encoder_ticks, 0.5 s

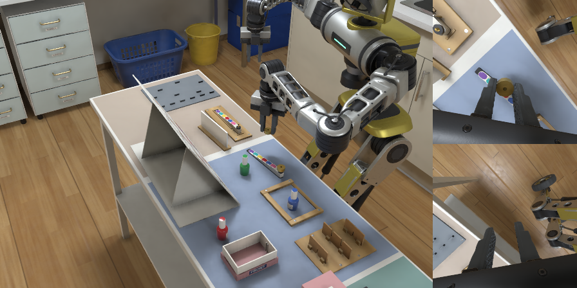R joints 109 94 -104 138 -87 95 -28, 270 -337 127, 0 0 -100, -95 31 0, 30. L joints 75 29 -77 113 -100 101 130, 370 72 90, 0 1 -100, -74 67 1, 25. Torso joints 370. Base. Camera 864 1187 950, -22 -76 -61, -96 28 -1
3286,3121,867,3614,1056,3124,1724,30,2897,2377,1171,3339,907,3193,3527,25,370,0,0,2048

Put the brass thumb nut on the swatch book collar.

3286,3121,868,3614,1057,3125,1724,30,2920,2122,1156,3049,867,3180,3807,0,369,0,0,2048
